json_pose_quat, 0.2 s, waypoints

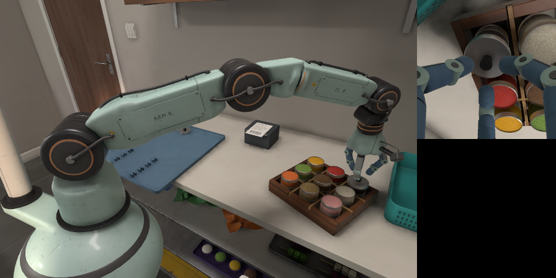R 434 -585 113, 12 -6 -99, -27 96 -9, 31, tips 0 -23 146, 20 12 146, -20 12 146. Base. Camera -316 -475 605, 77 41 -49, 44 -90 -6
{"arm": {"position": [0.434, -0.585, 0.113], "rotation": [0.053, -0.136, 0.988, -0.039], "gripper": 0.031, "thumb": [0.000, -0.023, 0.146], "index": [0.020, 0.012, 0.146], "middle": [-0.020, 0.012, 0.146]}, "base": [0.000, 0.000, 0.000]}

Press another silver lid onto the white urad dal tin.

{"arm": {"middle": [-0.020, 0.012, 0.147]}}
